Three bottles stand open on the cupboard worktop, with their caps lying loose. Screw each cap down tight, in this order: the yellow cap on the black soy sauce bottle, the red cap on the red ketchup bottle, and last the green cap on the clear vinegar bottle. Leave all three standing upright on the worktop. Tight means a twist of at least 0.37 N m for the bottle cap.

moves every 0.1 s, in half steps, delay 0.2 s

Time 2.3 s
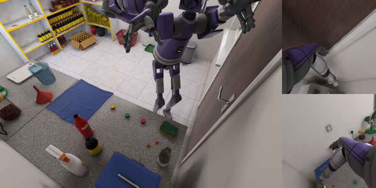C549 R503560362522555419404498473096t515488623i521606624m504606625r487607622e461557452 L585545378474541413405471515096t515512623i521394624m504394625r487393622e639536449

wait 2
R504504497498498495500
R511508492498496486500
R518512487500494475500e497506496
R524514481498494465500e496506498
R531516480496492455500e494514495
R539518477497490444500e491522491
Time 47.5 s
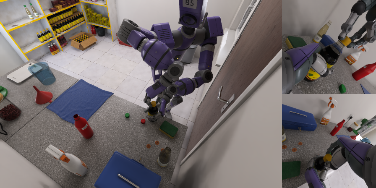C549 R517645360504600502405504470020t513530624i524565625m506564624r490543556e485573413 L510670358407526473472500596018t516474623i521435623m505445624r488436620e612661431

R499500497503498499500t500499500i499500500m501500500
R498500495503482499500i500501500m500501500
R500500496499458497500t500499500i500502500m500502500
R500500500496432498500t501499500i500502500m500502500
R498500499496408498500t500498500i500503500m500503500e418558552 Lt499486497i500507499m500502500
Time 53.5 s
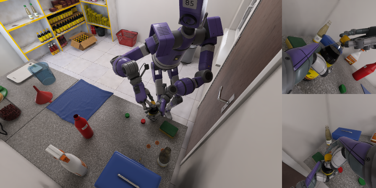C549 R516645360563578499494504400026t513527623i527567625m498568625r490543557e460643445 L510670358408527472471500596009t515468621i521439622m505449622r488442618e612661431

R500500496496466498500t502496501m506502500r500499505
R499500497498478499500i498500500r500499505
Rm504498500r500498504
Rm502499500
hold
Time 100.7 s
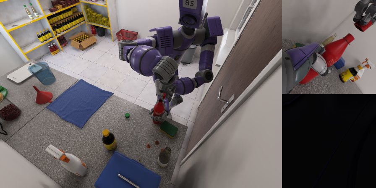C549 R529627360487598484563520575021t515528624i524565626m506563625r490542556e483592404 L517664353413514452452500588013t515469622i522434624m504448624r488440620e612660430

Rm500496498 Lt501486496
Rt501510498m500496499
Rt501512497i499493498
R499502497t502515496i499492497m500495498
R497508494502500501500t502514496i499492498
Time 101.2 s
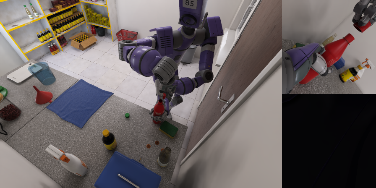C549 R529627360487598485564520574022t515528624i523565625m506563625r490543556e483592404 L517664353413514452452500588013t515469622i522434624m504448624r488440620e612660430

R494512490t502513497
R494514490502500501500
R495512493
R496510495
R496508495t501512497i499493498m500496499
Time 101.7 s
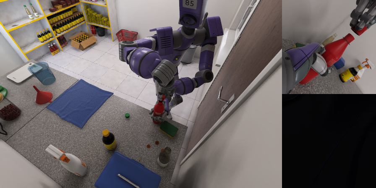C549 R528630358487598486564520575021t516528624i524565626m506563625r490543556e484593403 L517664353413514452452500588013t515469622i522434624m504448624r488440620e612660430

R496508495t500511497m500497499
R496508495i499494498
R497506496t501510498
R497506496503500499500t501509498
R497504496505500496500t501510498
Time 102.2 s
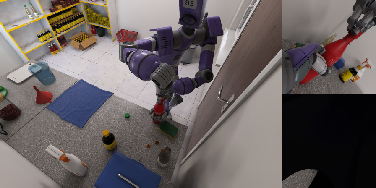C549 R526632357487598486564520575021t515528624i524565625m507563625r490543556e484594403 L517664353413514452452500588013t515469622i522434624m504448624r488440620e612660430

R496504498509500491500
R496504498514500487500t501511497
R497504496516500486500
R497504496518500487500 Lt501487497r500503499
R499502497515500490500
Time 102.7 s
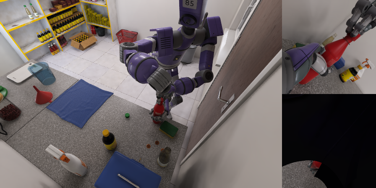C549 R526633357494600494565509576021t515528624i524565625m507563625r490543556e485595402 L517664353413514452452500588013t515469622i522434624m504448624r488441620e612660430

Rt502511497i499493498m499495498
Rt502512497
Ri499492498
Rt501513497
R498502499
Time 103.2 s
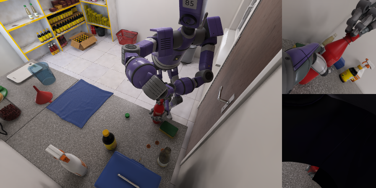C549 R526633356500600502565499576021t515528624i524565625m506563625r490543556e487596400 L517664353413514452452500588014t516469622i522434624m504448624r488441620e612660430

R498506499
R500508500498500499500t501512497
R500506500t501511497
R500504500498514499500i498493498m500496499
R500502500500538500500t501510497
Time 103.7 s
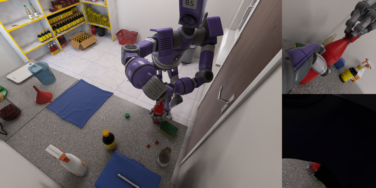C549 R526635356500600501565499576021t515528624i524565625m506563625r490543556e486597400 L517664353413514452452500588014t516469622i522434624m504448624r488441620e612660430

R497502501500566500500t502511497
R497502501500590500500t502513497m500495498
R497502501500604500500t503517495i499491497m500494497e424526567
R498502499500606500500t503519494i499490497m500493497
R498502499500608500500
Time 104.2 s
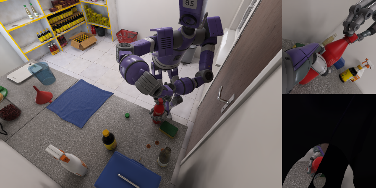C549 R526635356500600501594500534021t514528624i524565625m506563625r490543556e473600411 L517664353413514452452500588014t516469622i522434624m504448624r488441620e612660430

R499502502500606500500t503520494i498489497m500492497
R499502502498606499500
R499502502498606499500
R499502502500608500500t504519494
R501502503501606498500t504518495i498490497m500493498
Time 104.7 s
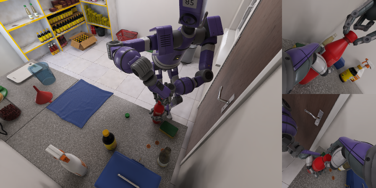C549 R525635357500600500582501443020t514529624i524564625m506563624r490543556e461605426 L517664353413514452452500588014t516469622i522434624m504448624r488441620e612659431

R502502501500608500500t504517495
R500502500500608500500e523480465
R500502500502606501500t504516496i498491498m500494498
R502502501502608501500t503515496
R502502501502608501500t503514496 Lt499487497m500504499r500503499
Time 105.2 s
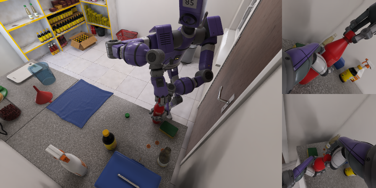C549 R525635357501600500501500400020t514528624i524564625m506563625r490543556e464602422 L517664353413513452452500588014t516469622i522434624m504448624r488441620e612660430

R502504501502608501500t503513497i499492498m500495498
R504504502504608502500t503511497i499493498m500496498e581432441
R504504500503608504500e588416453
R503502499503610504500t502510498m501497499e597406465
R500502500504608502500t503512497m500496499e594420475
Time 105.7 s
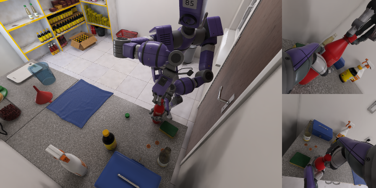C549 R526635357501600500419501441021t515528624i524565626m506563625r490543556e482585408 L517664353413513452452500588014t515470622i522434624m504448624r488442620e612660430

R500502500502600501500t503515496i499491497m500494498e585442479
R502502501502586501500e568468482
R503502499502558501500
R503502499502528501500
hold
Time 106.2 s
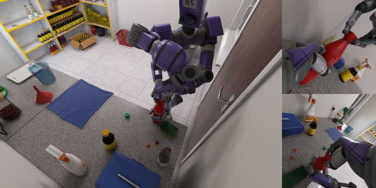C549 R526635357500600500402500521021t515528624i524564625m506563625r490543556e500573403 L517664353413514452452500588014t515470622i522434624m504448624r488442620e612660430

Rt503516495
hold
R500500500501498498500t502508498i499495499m500497499
R500500500501496498500t500499500i500499500m500499500
R500500500501482498500t500499500i500501500m500501500
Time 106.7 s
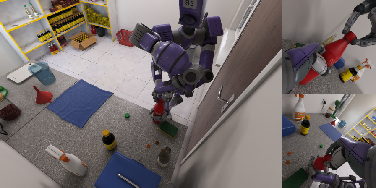C549 R526635357500600500404500527021t515528624i525565625m506563625r490543556e500573403 L517664353413514452452500588014t515470622i522434624m504448624r488442620e612660430

R500500500500460500500t500498500i500501500m500502500
R500500500500432500500t500498500i500502500m500503500
R498500499500410500500t500497500i500502500m500503500
R498500499500398500500t500496500i499505499m500506500r500498504 Li499505499m501505498
R497500501499394497500r500497506
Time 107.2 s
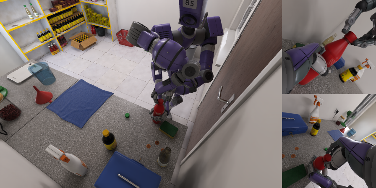C549 R526635357500600501402500482027t515525624i525568626m506566625r490543556e493572407 L517664353413514452452500588014t515470622i522434624m504448624r488442620e612660430

R499500502499394497500i499503500m500504500r500497507
R498500499500392500500r500499506e408562551
R498500499500390500500r500500504
R498500499500392500500
R498500499500394500500r500500501
